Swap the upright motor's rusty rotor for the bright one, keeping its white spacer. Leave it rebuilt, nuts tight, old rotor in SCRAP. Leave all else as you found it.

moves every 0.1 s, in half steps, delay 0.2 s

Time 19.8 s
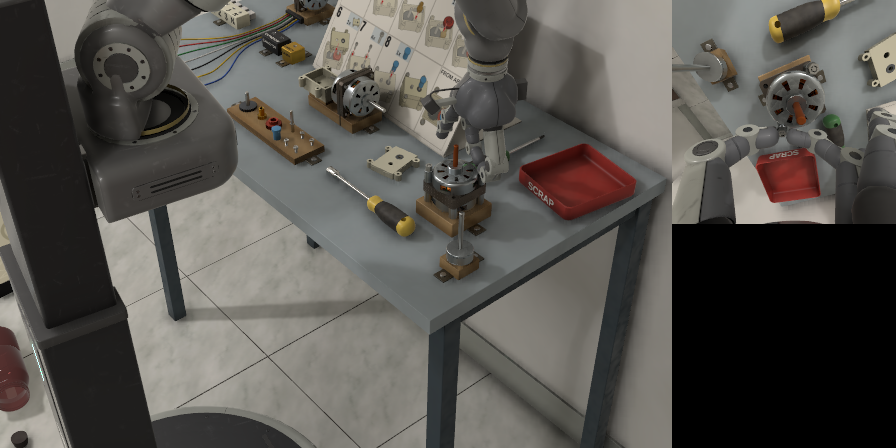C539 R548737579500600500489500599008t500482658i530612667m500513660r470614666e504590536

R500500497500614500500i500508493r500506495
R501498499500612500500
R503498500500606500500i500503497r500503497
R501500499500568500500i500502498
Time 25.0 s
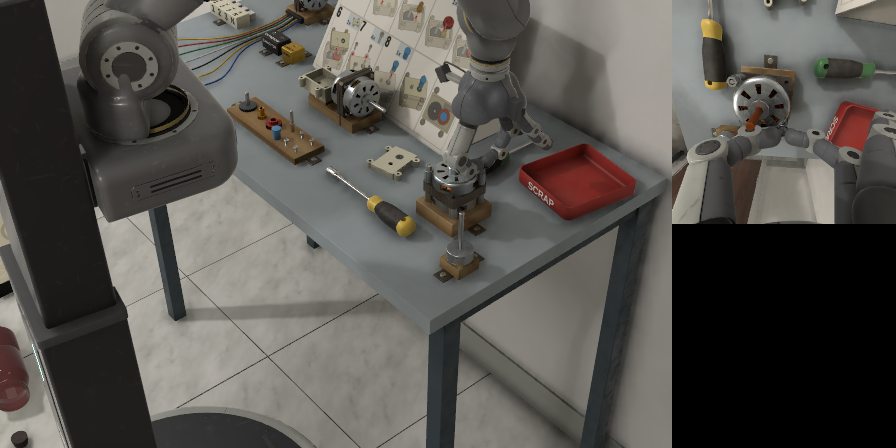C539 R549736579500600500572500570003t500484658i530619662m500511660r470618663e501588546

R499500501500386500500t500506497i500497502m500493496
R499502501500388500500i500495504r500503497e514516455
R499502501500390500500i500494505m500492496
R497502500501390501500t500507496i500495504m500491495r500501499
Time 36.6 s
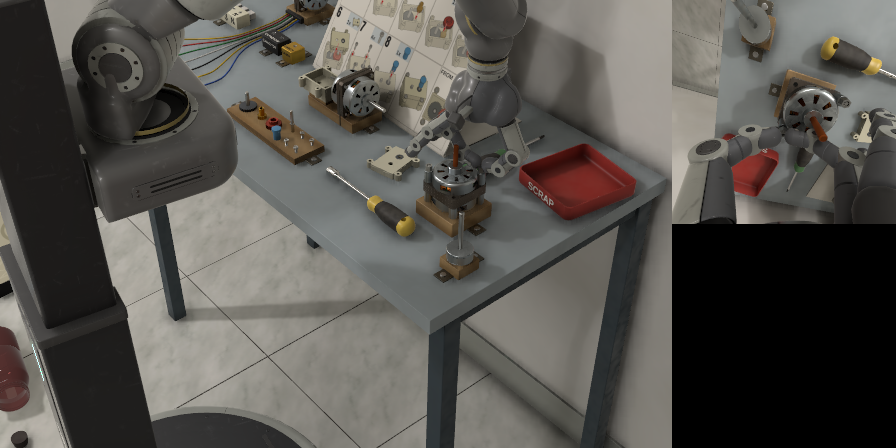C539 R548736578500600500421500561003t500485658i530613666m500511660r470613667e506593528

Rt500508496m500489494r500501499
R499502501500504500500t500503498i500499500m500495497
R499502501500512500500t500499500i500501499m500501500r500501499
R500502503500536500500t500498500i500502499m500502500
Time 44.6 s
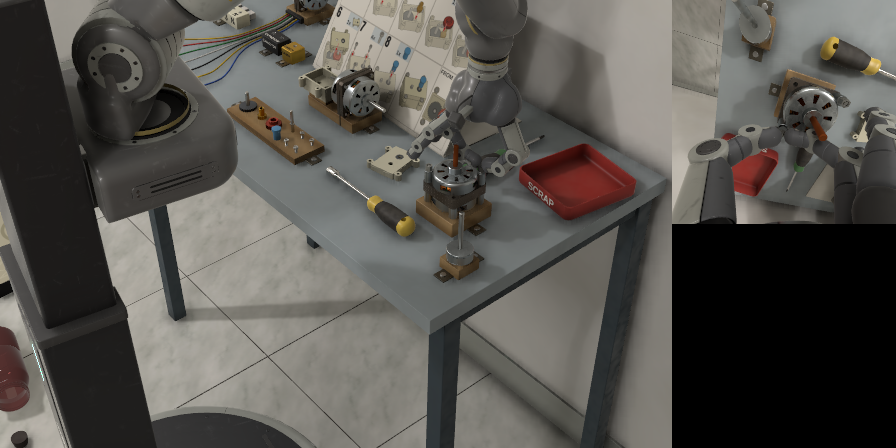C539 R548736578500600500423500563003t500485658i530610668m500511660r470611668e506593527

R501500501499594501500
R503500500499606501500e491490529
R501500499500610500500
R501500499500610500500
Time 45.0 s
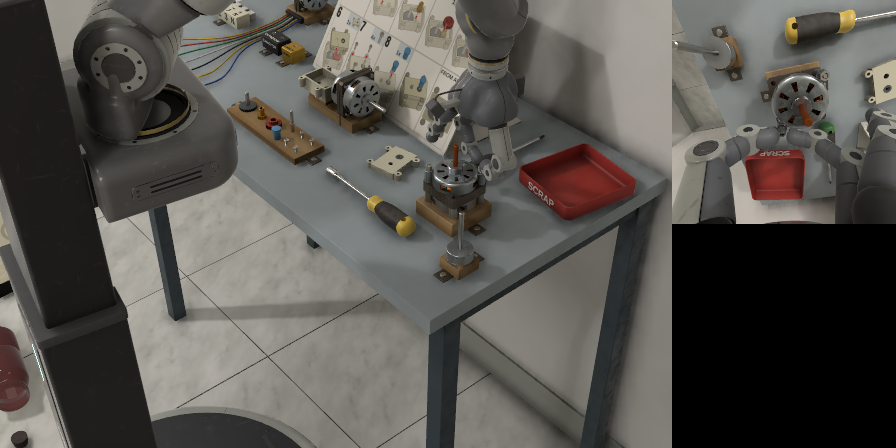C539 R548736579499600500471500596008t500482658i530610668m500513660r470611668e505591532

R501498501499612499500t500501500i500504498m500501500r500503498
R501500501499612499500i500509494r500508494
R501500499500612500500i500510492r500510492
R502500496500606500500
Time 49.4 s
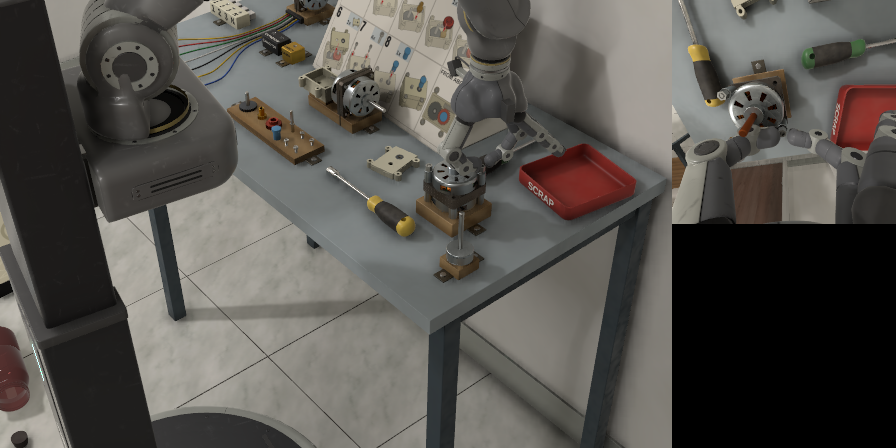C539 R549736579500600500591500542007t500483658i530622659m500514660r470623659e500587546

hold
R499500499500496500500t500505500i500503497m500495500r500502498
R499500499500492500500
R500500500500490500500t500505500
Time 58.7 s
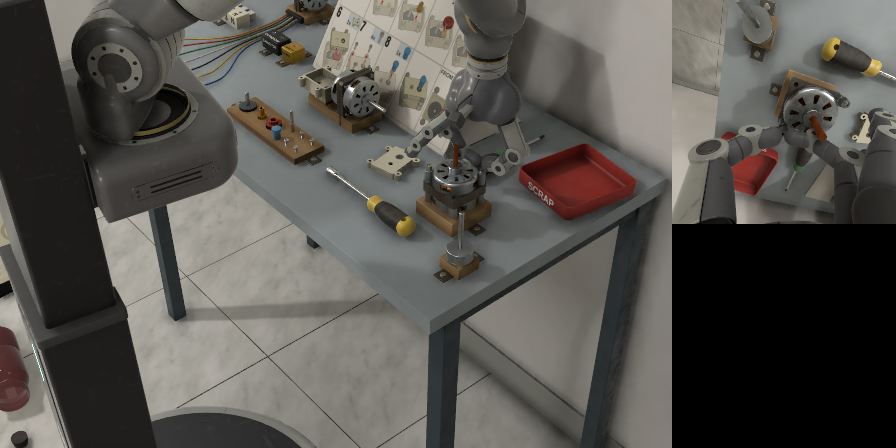C539 R548736578500600500420500561003t500485658i530613667m500511660r470617664e506593527

R499502501500506503500t500504498i500499500m500495497r500499501
R499502501500512503500t500499500i500502499m500501500r500501500
R499502501500536500500t500498500m500502500r500501499
R499502501500566500500t500497500i500502499m500503500e495494515
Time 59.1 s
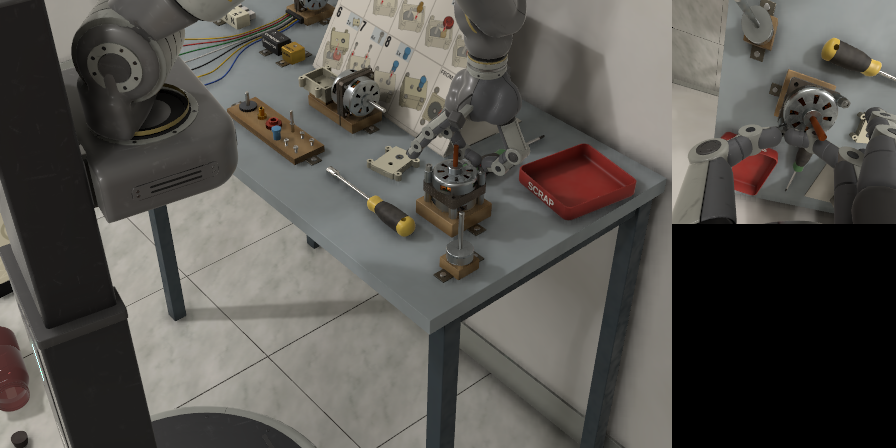C539 R548736578500600500421500562003t500485658i530610668m500511660r470614665e506593527

R501502501500588500500
R501500501500602500500
R501500501500608500500r500501500
R500500500500610500500t500501500i500502498m500501500r500502499
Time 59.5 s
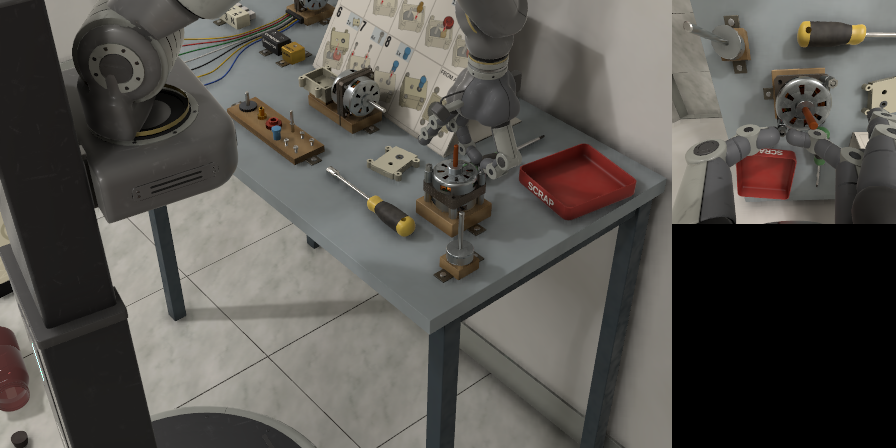C539 R548736579500600500456500590007t500482658i530612667m500513660r470615665e505592530

R501500499500612500500t500501500
R503500497499614501500e490490533
R501500499499612501500i500503498r500502498
R501500499500610500500
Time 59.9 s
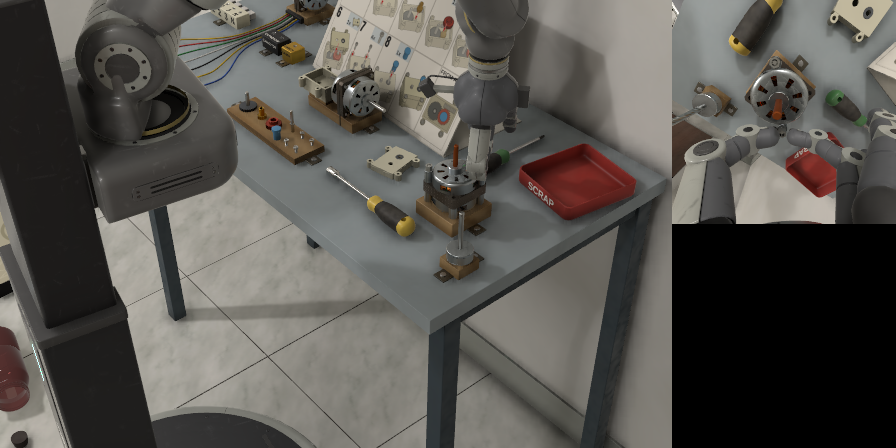C539 R549736579500600500537500593008t500482658i530613666m500514660r470616664e503589538

R501498499499580499500
R500500500499534499500
R500500500500506500500i500504497r500503498
Ri500506495r500504497
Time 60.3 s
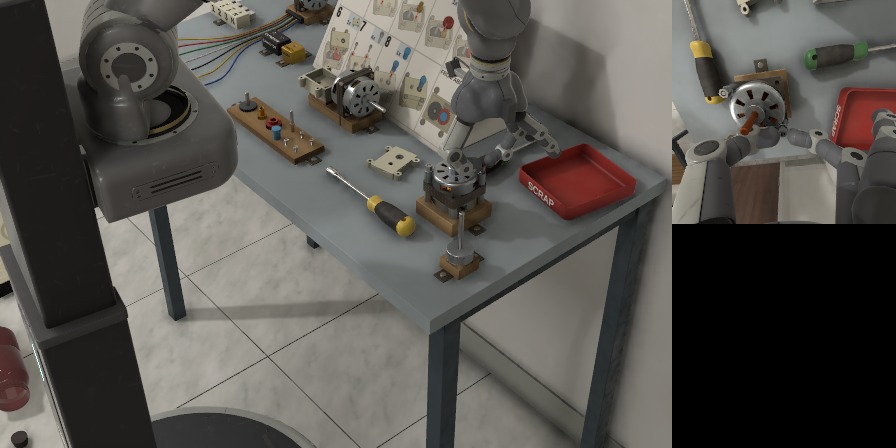C539 R549736578500600500591500541008t500483658i530616664m500514660r470618662e500587546

Rt500501500i500508493m500499500r500506495
Rt500505500m500495500
hold
Rt500500499m500495500r500501499
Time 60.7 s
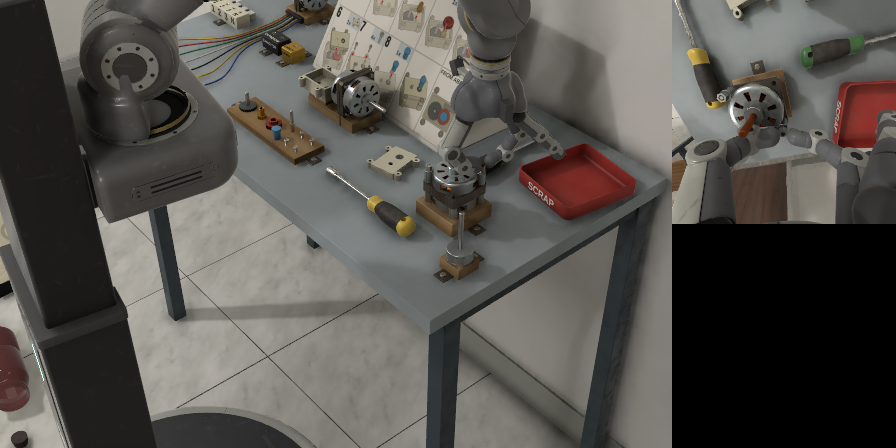C539 R549736578500600500592500538008t500483658i530621660m500514660r470622659e500587546

Rt500501499m500498499
Rt500503498i500497503m500495497r500496503
R500502500i500495504r500493506
R500502500500480500500t500504498i500494505r500493506
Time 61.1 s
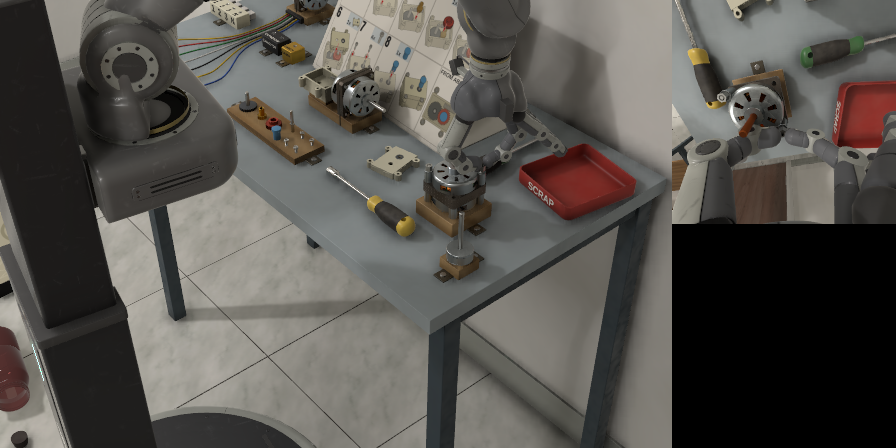C539 R549736579500600500592500538004t500484658i530624657m500511661r470624657e500587546

R500502500500446500500i500493506r500493506
R499502501500424500500i500494504r500493505
R499502501500418500500i500494505r500495503
R499502501500416500500i500494504r500497502
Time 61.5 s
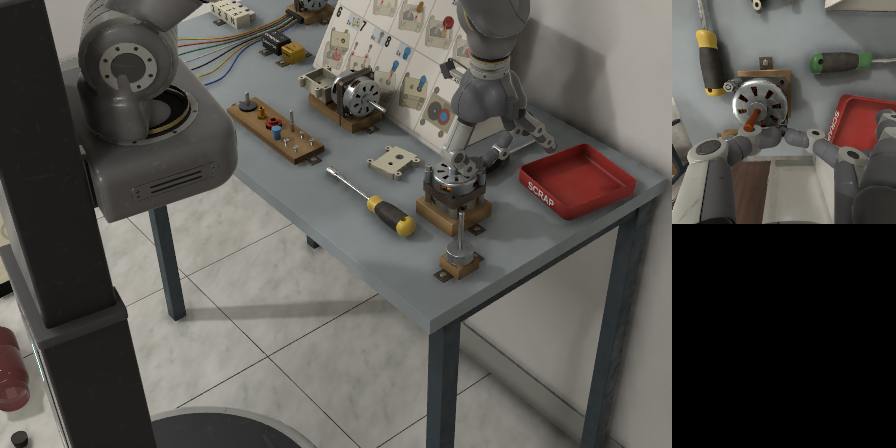C539 R549736579500600500579500561003t500485658i530618663m500511660r470616664e501588544

R499502501500416500500r500498501e513512464
R499502501501418501500
R499502501501418501500
R499502501500418500500i500499501m500495497r500499501
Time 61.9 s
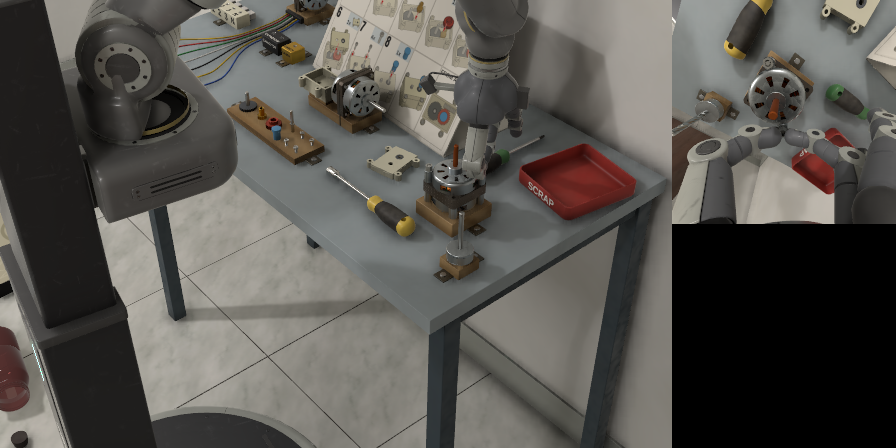C539 R549736579500600500528500596003t500485658i530611667m500511660r470612667e503589538

R499502501500418500500t500504498i500497502m500494497r500497502
R500500500500438500500t500505498i500495503r500495503
R500498500500472500500i500494504m500493496r500493504
R499494501t500506497i500493504m500492496r500493504
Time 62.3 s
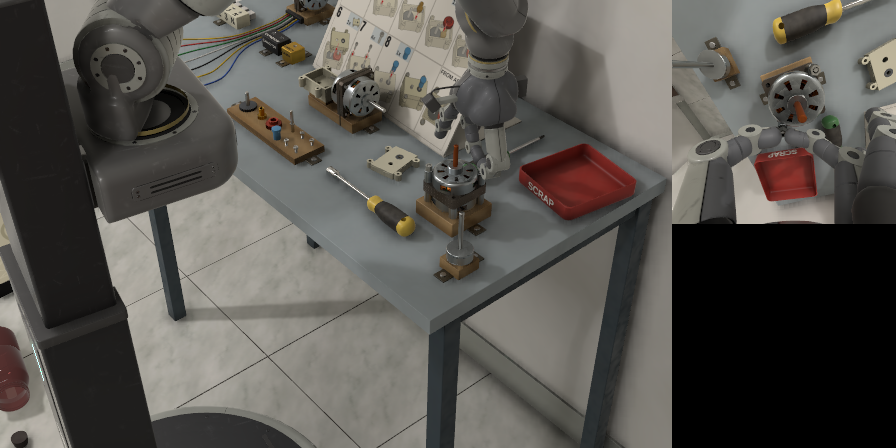C539 R548736579500600500469500595003t500485658i530609668m500511660r470610668e505591532

R499490501i500493504m500491495r500493504
R500490500t500507496i500494503m500491495r500493504
R500490500i500494503r500494503
R500492500
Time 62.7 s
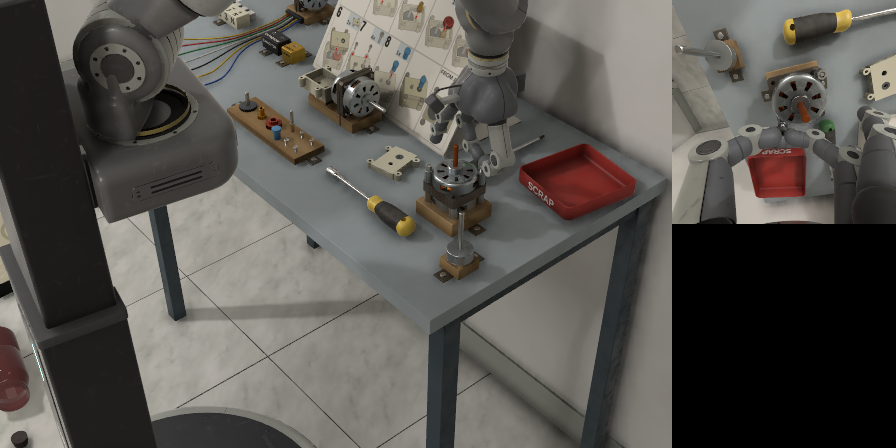C539 R548734579500600500463500593002t500485658i530602673m500511660r470603672e505591531

R500494500i500496502r500496502
hold
hold
R500496500
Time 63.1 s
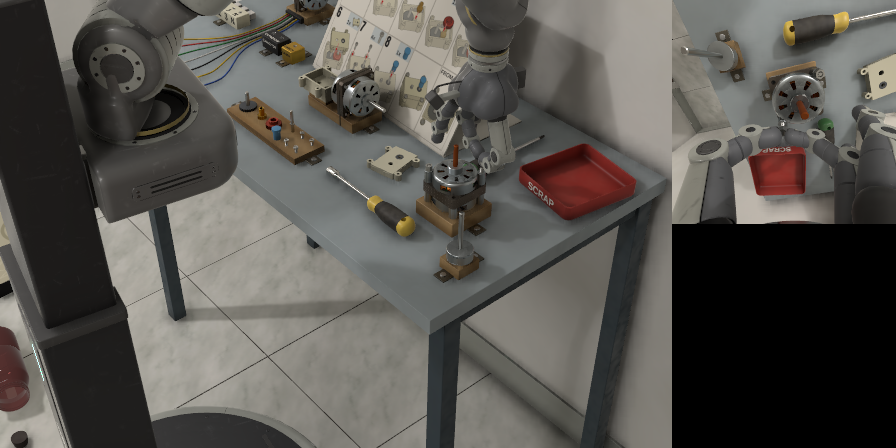C539 R548733579500600500463500593002t500485658i530597676m500511660r470596676e504590530

R500474500t500506497i500499500m500492496
R497448500t500505497m500493496
R490424495501496501500
R479420492501492501500m500494497
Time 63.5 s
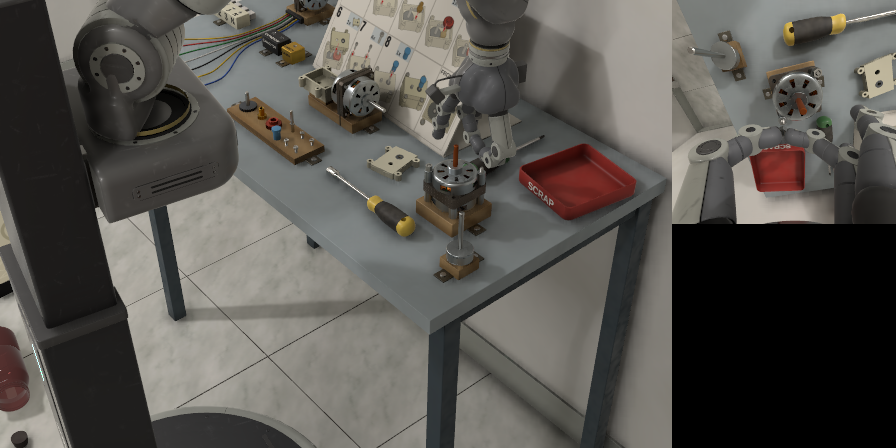C539 R548729579500600500463500593002t500485658i530595676m500511660r470595676e503589530

R453468481504486502500t500504498
R425528474506478503500
R419562471506474503500i500501500m500495497r500501499
R422572471504476504500i500502499r500502499
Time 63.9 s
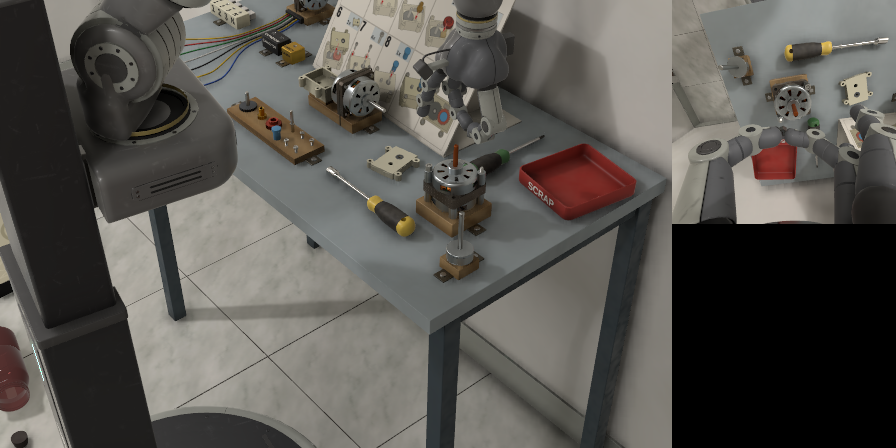C539 R541719576499600502456498590002t500485658i530595676m500511660r470595676e494579525

R421574472504476504500i500502499
R422574474506476503500i500502499r500502499
R423572472507476505500i500502499r500502499
R423572472505476506500r500502499e531532504
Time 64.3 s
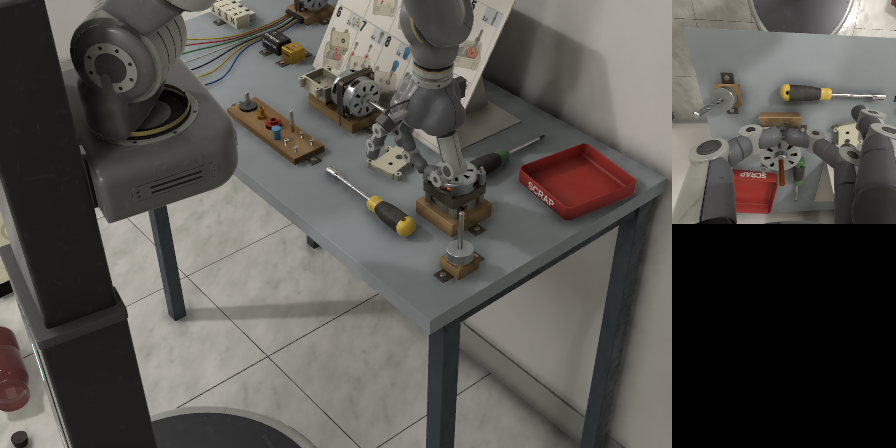C539 R523734570496600505439494579002t500485659i530596675m500511660r470596675e495581522

R430568474504478504500i500502499e532532520
R440562479503482503500e529530538
R461554487501488501500e526528547
R483544494e522526545
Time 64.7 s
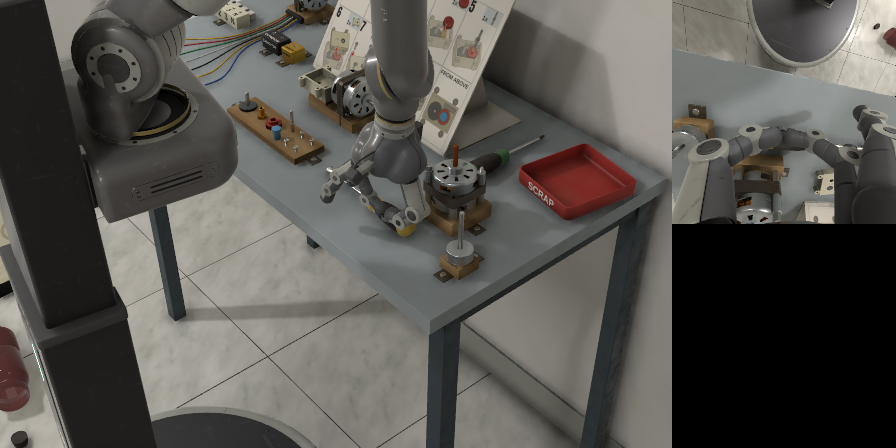C539 R507750564491599508427488567002t500485659i530598674m500511660r470598675e502588524

R497528497e514518533
R500514500e506510522
R501506501e502504511
R500504500i500501500m500495498r500502499e501504507
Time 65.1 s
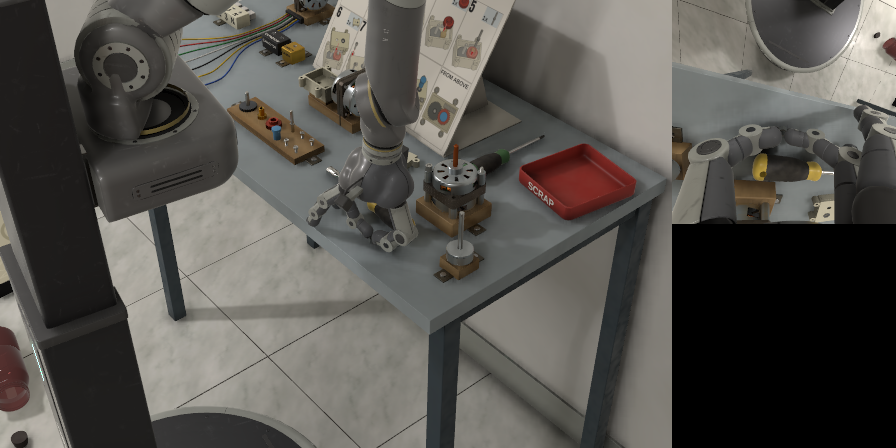C539 R504758563491599508425488565002t500485659i530599674m500511660r470598675e507594533

Re501502504
hold
hold
hold
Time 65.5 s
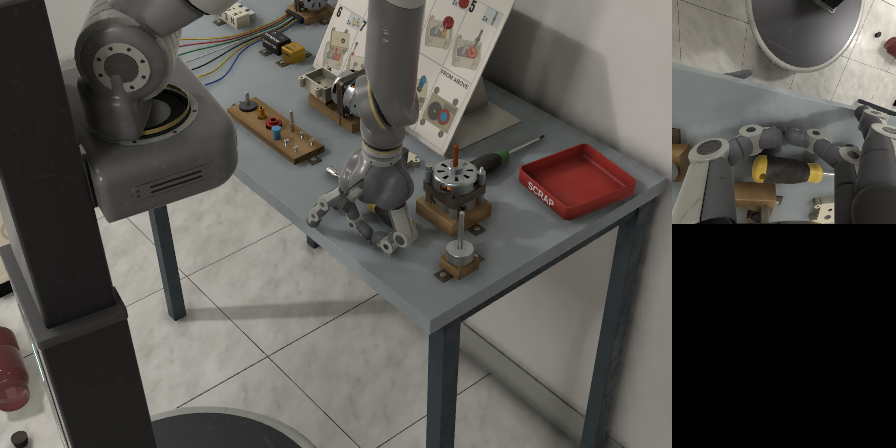C539 R504759563491599508425488565003t500486658i530600674m500511660r470599674e507594535

Rt500502499m500497498
Rt500500499m500499500
Rt500498500m500502500
Rt500497500m500503500
Rt500495500m500505500
Ri500510494m500505500r500510494
Ri500516490r500516490
Ri500518489r500516490
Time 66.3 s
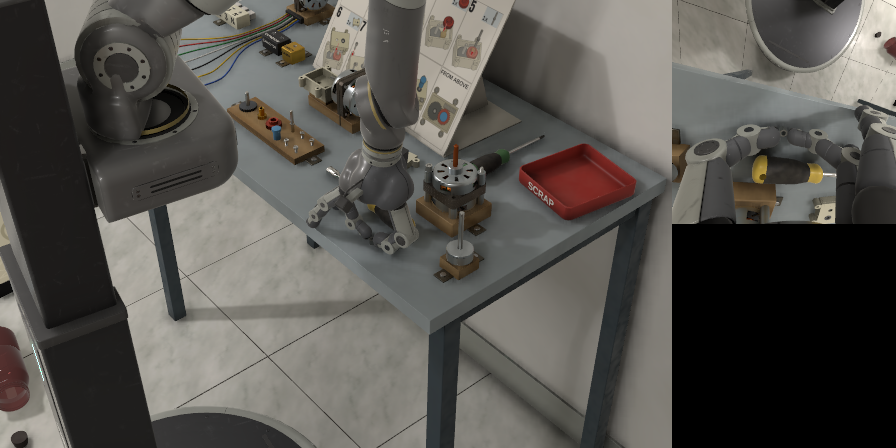C539 R504759563491599508425488565008t500483658i530600674m500514660r470600674e507594535

Ri500515489r500513491
Ri500510492r500510492
Rr500508494
Ri500504497
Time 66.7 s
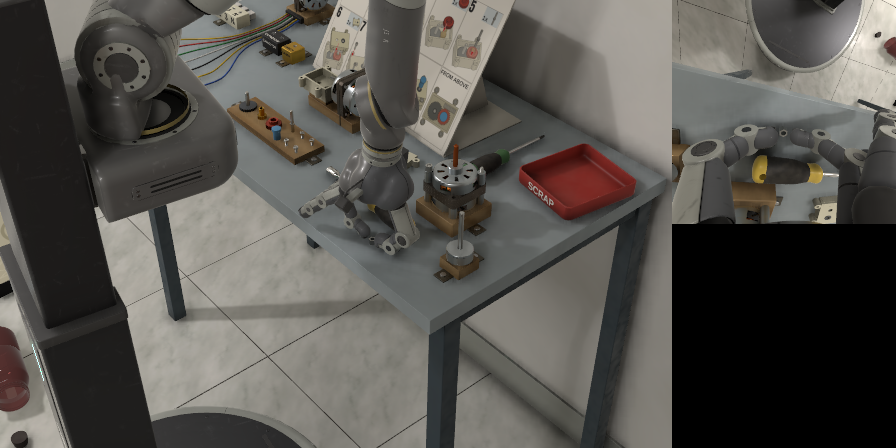C539 R504759563491599508425488565014t500480658i530619662m500517661r470618663e507594535

R500488500r500503498
R501468501
R511452506499514499500
R523446517497536497500
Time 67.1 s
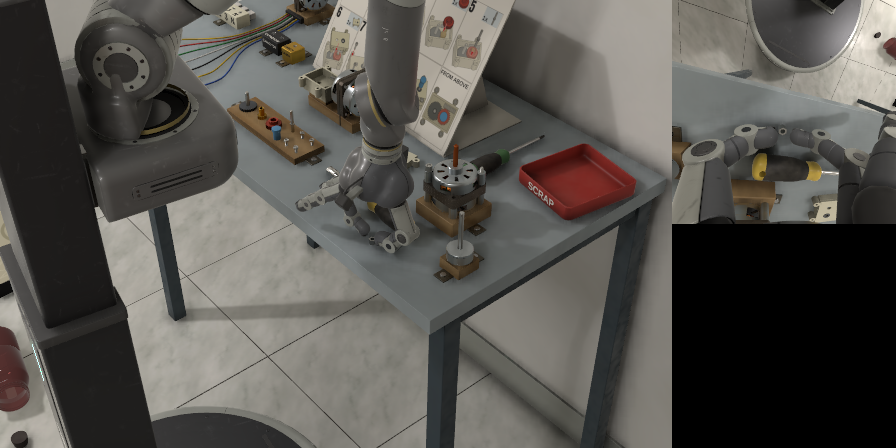C539 R504757563491599508425488565014t500480658i530625657m500517661r470625657e507594534

R534446529496552498500
R541448533496562498500
R545448535494568497500
R546446536493570498500
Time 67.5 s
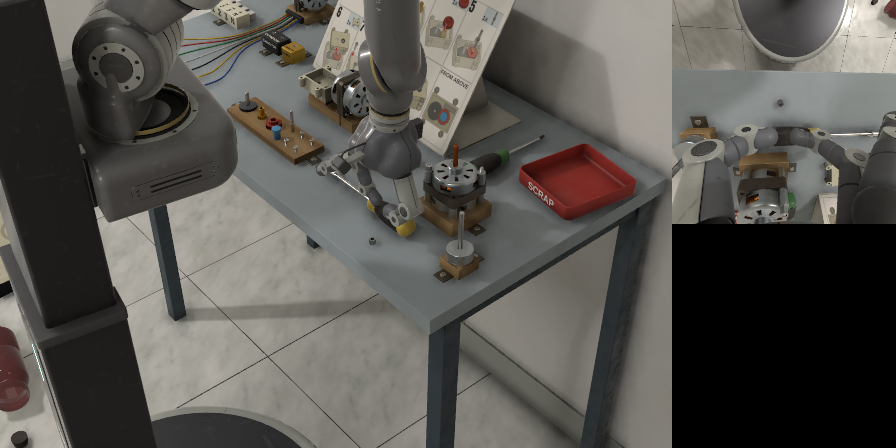C539 R509745567495600508447491584014t500480658i530625657m500518661r470624658e500585529

R545446538493568498500
R545446538494568500500
R542450535494564500500
R540456532496556501500
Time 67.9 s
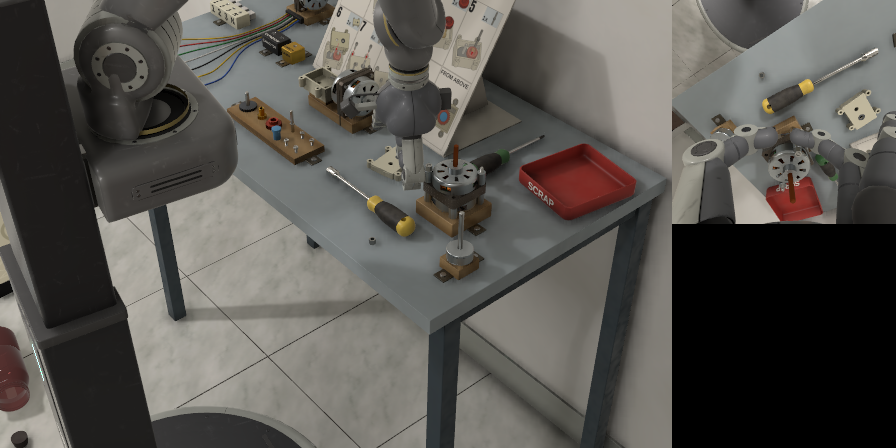C539 R520733575500600504497496600014t500480658i530625657m500518661r470624658e493578534

R530474524496542501500
R519498512496526501500
R510512505499512501500
R504510502500504500500
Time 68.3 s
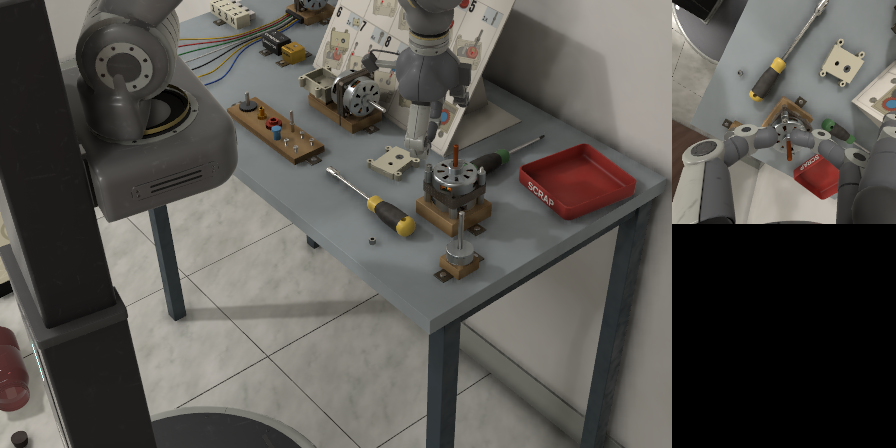C539 R527726581500600500535500594014t500480658i530625657m500518661r470624658e489575539

hold
hold
hold
R500500500
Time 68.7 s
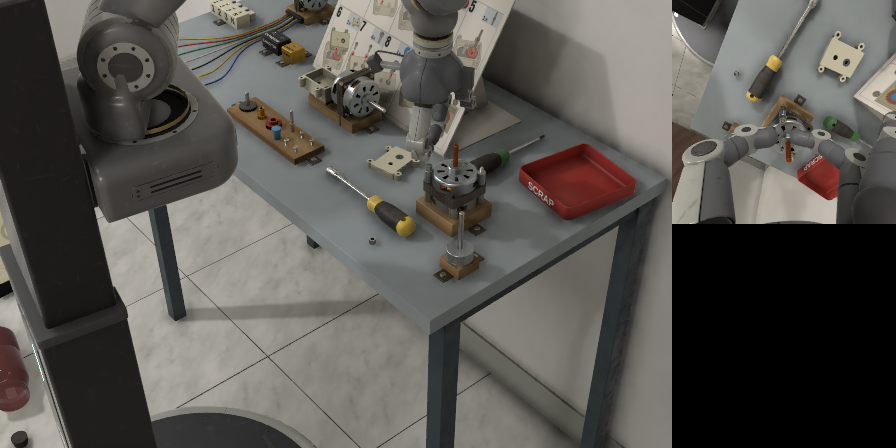C539 R528728582500600500538500592014t500480658i530625657m500518661r470624658e490577541

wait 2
R500522500500498500500t500501500m500497499
R500542500500496500500t500503498i500498502m500494497r500498501
R500544500t500501500i500499500m500498499r500501499
R500532500i500500499m500501500r500502498
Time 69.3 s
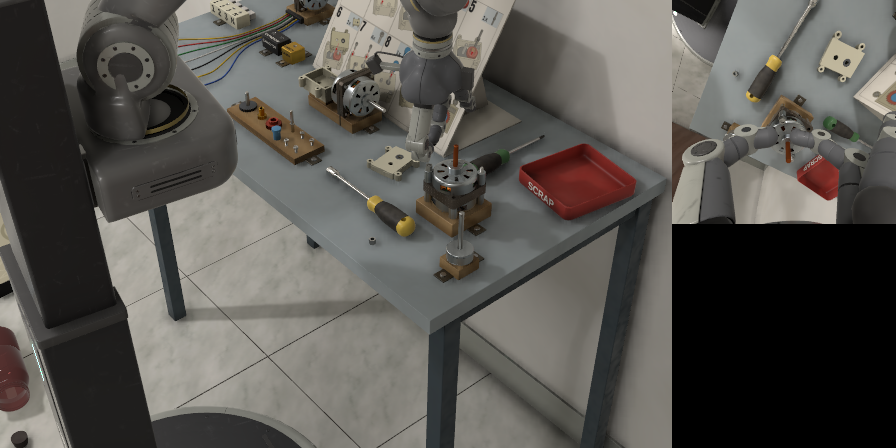C539 R528729581500600500538500593014t500480658i530625657m500517660r470624658e491578542

R499516499t500500501
Ri500505496r500504496
R500500500i500505496
Rr500504496
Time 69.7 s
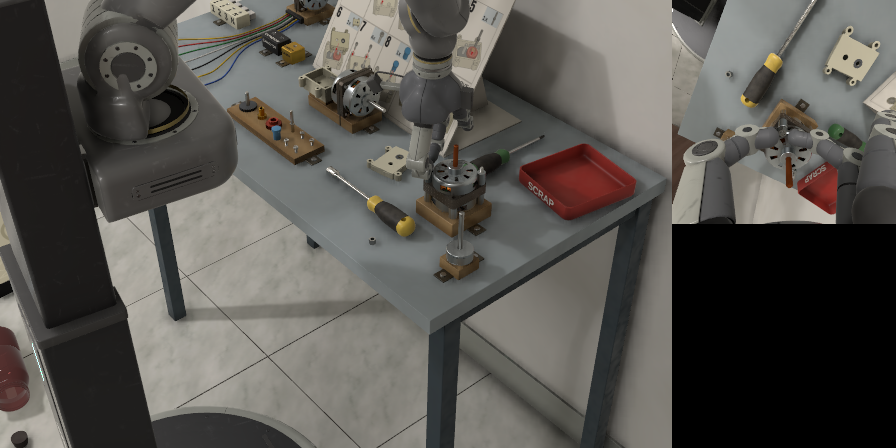C539 R528737581499600500537500593011t500481658i530620661m500515659r470622660e496582544

Rt500504500m500497501r500503497
Rt500505500m500496501
Rt500505500m500495500
Rt500504500m500495500
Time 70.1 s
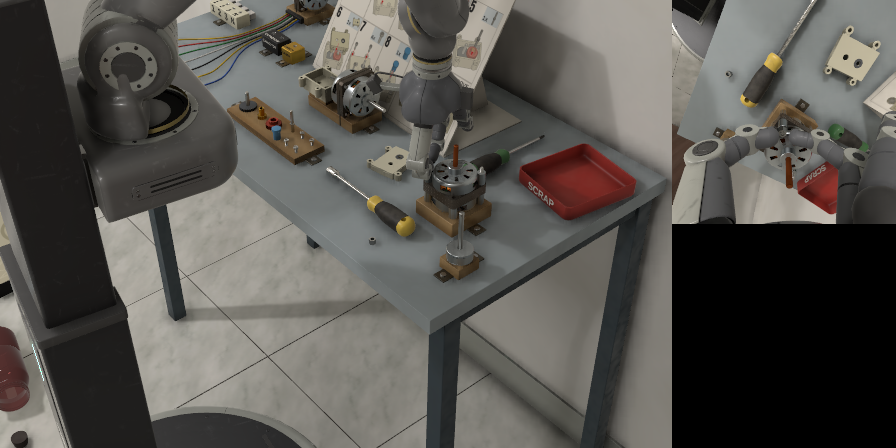C539 R528737582500600500537500593010t500482658i530624658m500516660r470621660e496582545

Rt500499500m500495500
Rt500500499m500499499
R500502503500492500500t500503498i500499501m500495497r500503498
R499502501500464500500t500505498i500497502r500501499
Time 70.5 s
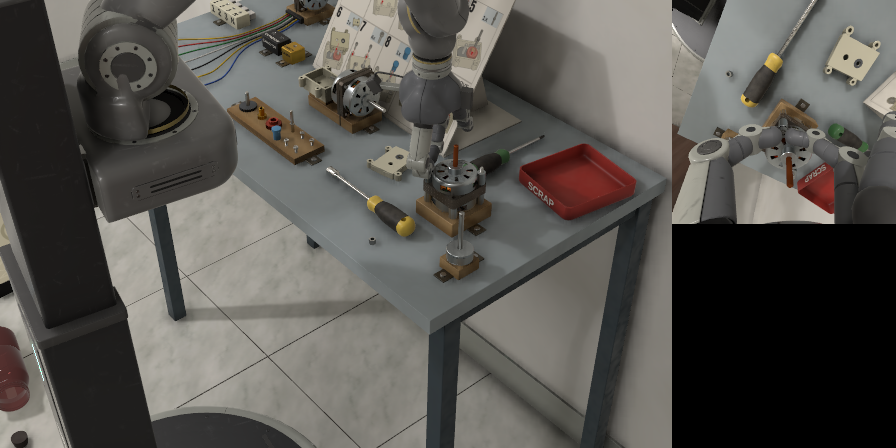C539 R528736581500600500537500593003t500485659i530625657m500511661r470621661e495582544

R499500501500434500500t500505498i500497503
R499500501500418500500i500497503m500495497r500498502
R499500501500416500500t500505497i500494504m500494497r500496503
R497502500500416500500t500506497i500497503m500493496
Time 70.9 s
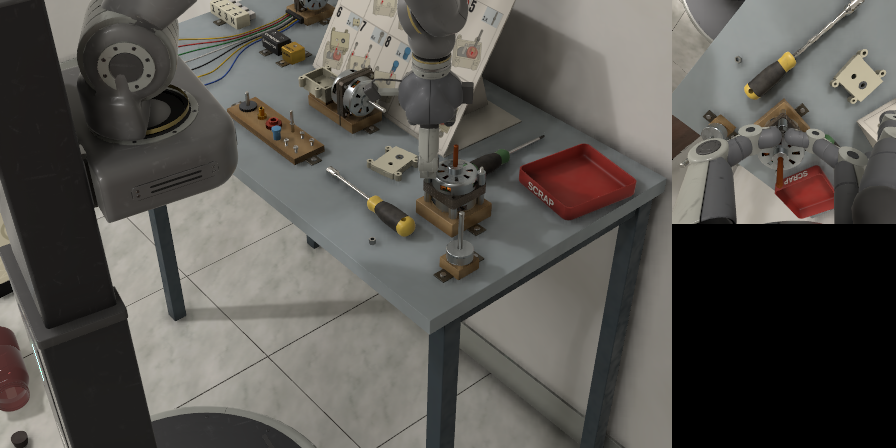C539 R528736582500600500503500600003t500485658i530622659m500511660r470622660e496582542

R497502500501416501500
R497502500501416501500t500507496i500502498m500491495r500496503
R497502500500422500500r500495503
R499502501500452500500
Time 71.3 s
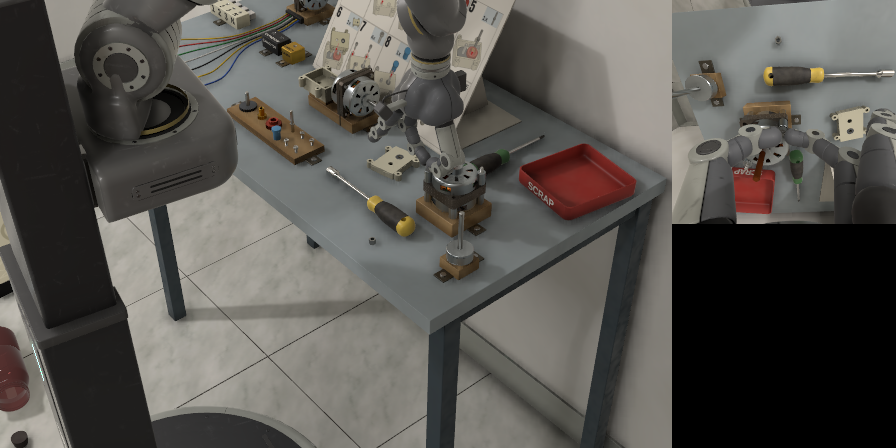C539 R527736581500600500442500581003t500485658i530616664m500511660r470617663e499584536

Rt500508495i500503498m500489494r500496503
hold
Rt500509495i500503497m500488493r500498502
Rt500507496i500501499m500490495
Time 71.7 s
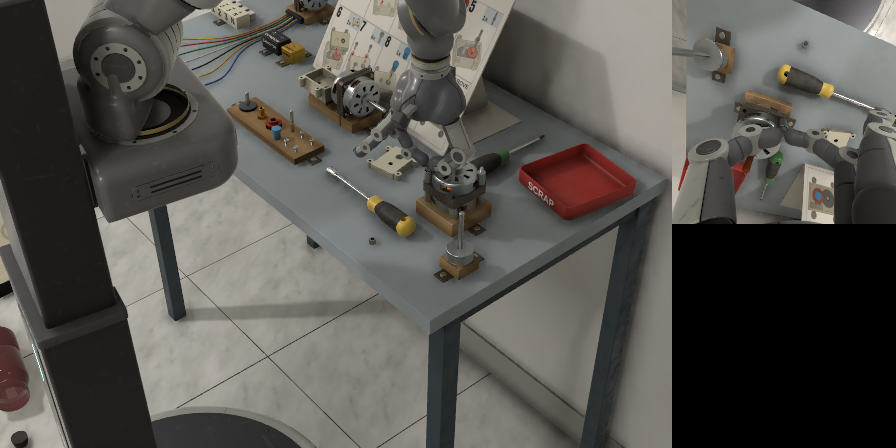C539 R527736581500600500420500560002t500485658i530614666m500511660r470612666e500585533

R499502501500506500500t500502499i500499501m500497499r500500499
R499502501500516500500t500499500m500501500r500501499
R499502501500542500500t500498500m500502500
R500502500500572500500t500497500m500503500
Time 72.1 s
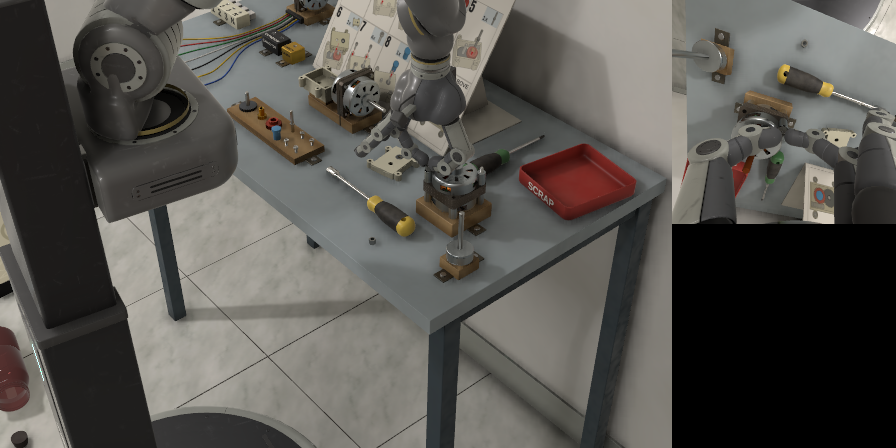C539 R527736581500600500422500563003t500485658i530612667m500511660r470610668e500585533

R501500501500594500500
R501500501500604500500
R503500500500610500500
R503500500500614500500t500501500i500502498m500501500r500503498
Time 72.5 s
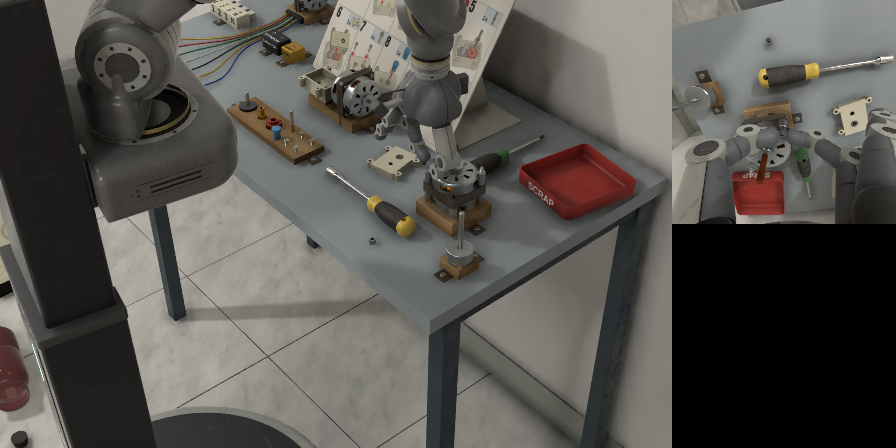C539 R527737582500600500469500595008t500482658i530614666m500513660r470612667e498584538

R501500499500614500500i500506495r500508495e487492531
R501498499500614500500i500508493r500510493
R501498499500612500500i500508494r500508494
R500500500500604500500i500505496r500504496
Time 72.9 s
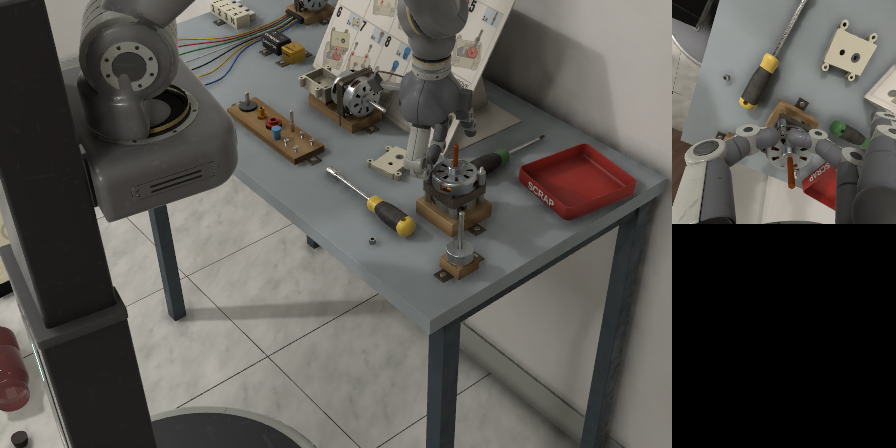C539 R528737582500600500553500585008t500482658i530617664m500514660r470617663e495581546

R499502499500568500500i500503497r500502498
R499500499500524500500i500502498r500503497
Rr500503497
Rr500505496
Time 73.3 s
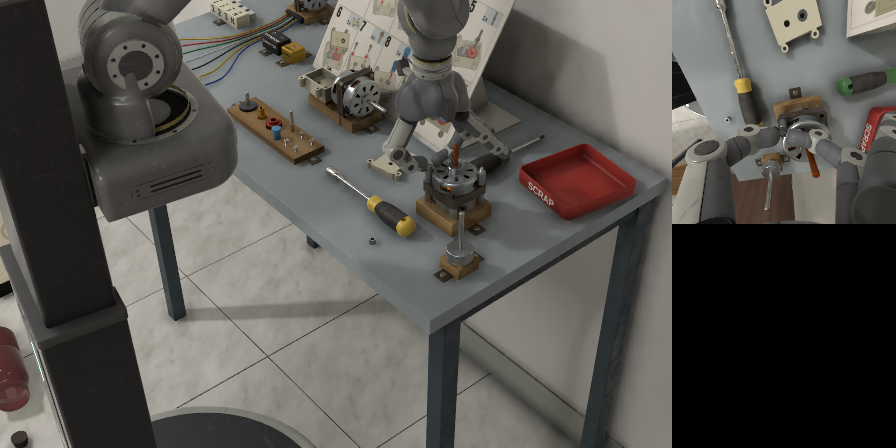C539 R528737581500600500593500538008t500483658i530623659m500514660r470620661e492580552

Rt500504500m500497500
R500500500500496500500t500506500m500495500r500504496
R500500500500494500500m500495500
R503500500500492500500t500500499m500498500
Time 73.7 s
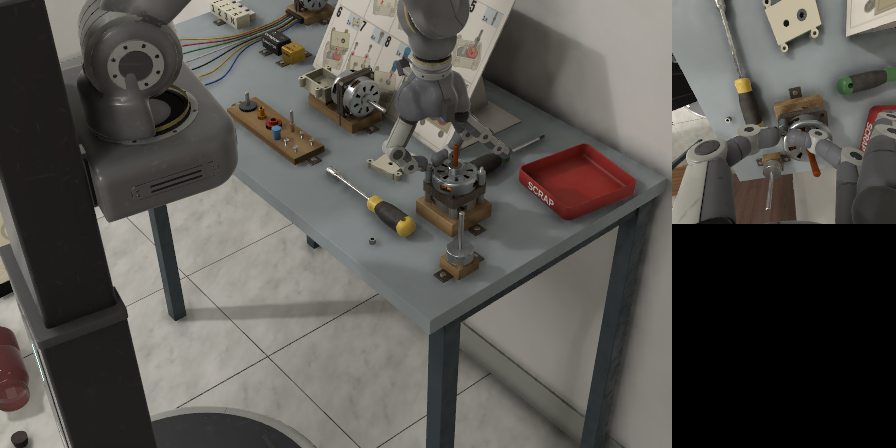C539 R528737581500600500592500538007t500483658i530621660m500514660r470622660e492580552

R503502500500488500500t500503497i500502498m500495496r500502498
R501502501500464500500i500501499r500502498
R500502500500436500500t500505497m500495497r500501499
R499500501500412500500t500505498i500501499
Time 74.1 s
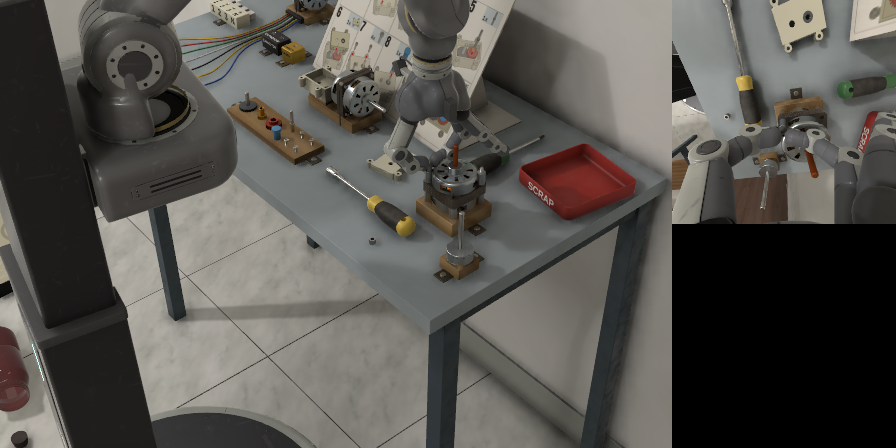C539 R528737581500600500588500547003t500485658i530620661m500511660r470620661e492580552

R499500501500394500500i500501499m500494498r500501499
R499500501500386500500t500505497i500501499m500493497
R499500501500386500500t500506497i500501499m500492496r500501499
R499502501500386500500
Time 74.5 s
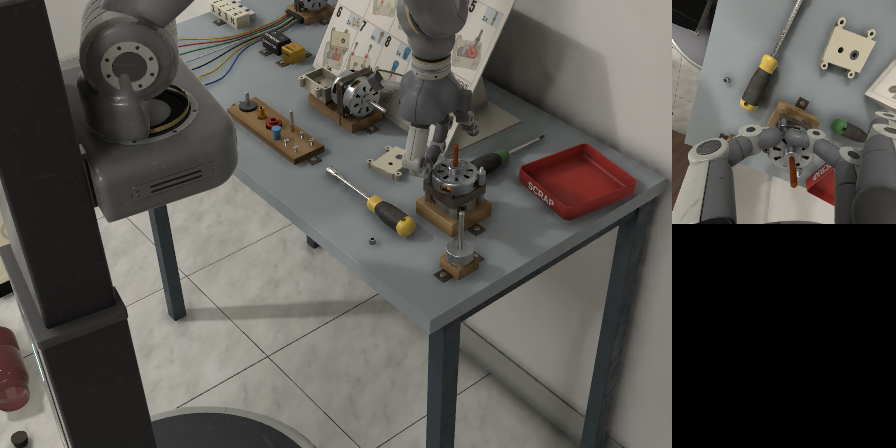C539 R528736581500600500536500593003t500485658i530618663m500511660r470617664e495581546

R499502501500386500500t500507496i500501499m500491495
R499502501500388500500
R499502501500394500500t500508495m500490494r500502498
R499502501500432500500
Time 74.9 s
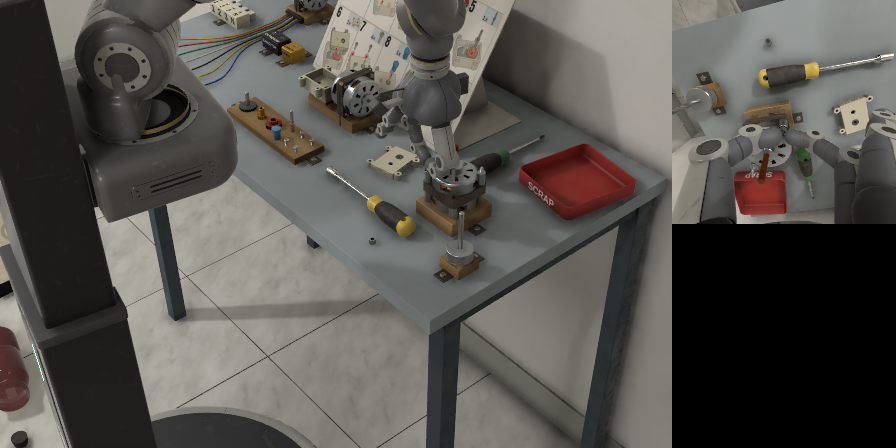C539 R527736581500600500452500588003t500485658i530615665m500511660r470615665e498583538

R499502501499476501500t500509495i500502498m500488493r500502498
hold
Rt500510495i500502498m500487493r500504497
Rt500508496m500489494r500504497
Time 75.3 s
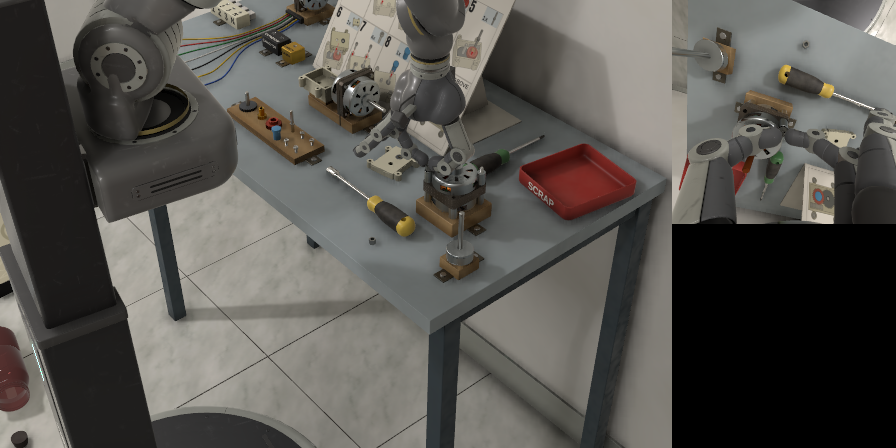C539 R527736581500600499420500560003t500485658i530613667m500511660r470612667e500585533

R499502501501506501500t500503498i500502498m500496498r500502499
R499502501501514501500t500499500i500502498m500501500r500499500e502502496
R500502503500540500500t500498500i500503498m500502500r500499500
R500502503500570500500t500497500m500503500
